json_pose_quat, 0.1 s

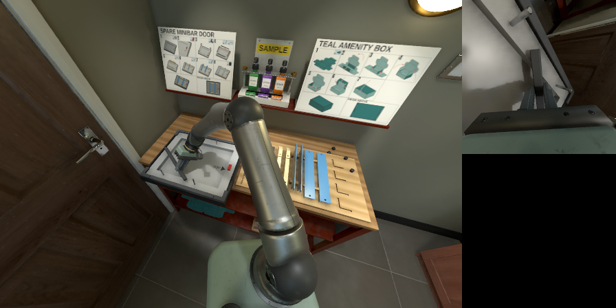R 483 377 59, -35 54 -76, -41 64 65, 17. Base. Camera 10 145 697, 65 -4 -75, -6 -100 0
{"arm": {"position": [0.483, 0.377, 0.059], "rotation": [0.097, 0.264, -0.901, -0.331], "gripper": 0.017}, "base": [0.000, 0.000, 0.000]}

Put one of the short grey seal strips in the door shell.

{"arm": {"position": [0.483, 0.377, 0.070], "rotation": [0.097, 0.265, -0.900, -0.332], "gripper": 0.000}}
